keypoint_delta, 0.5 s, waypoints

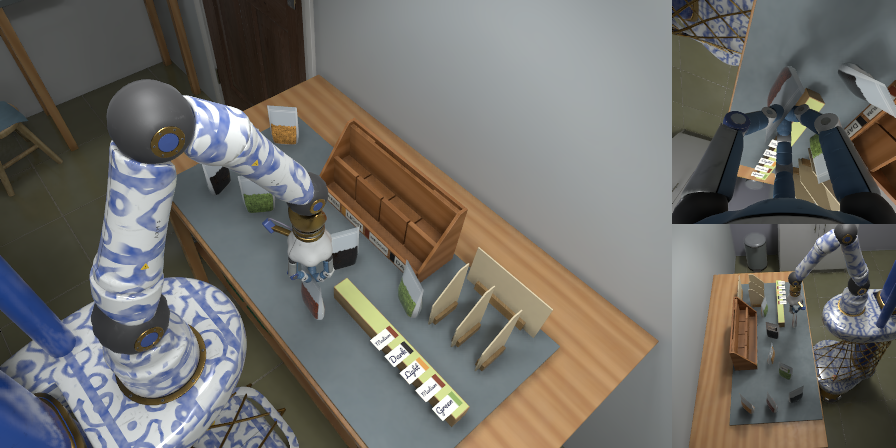R -54 910 570, -1 100 -2, 83 1 56, 0, tips 0 -9 146, 5 4 146, -6 4 146. Base. Camera 1078, 0 79 61, 100 0 0

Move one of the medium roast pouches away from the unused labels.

R392502650499501505501501500t500511494i488491491m513492491 B500500500
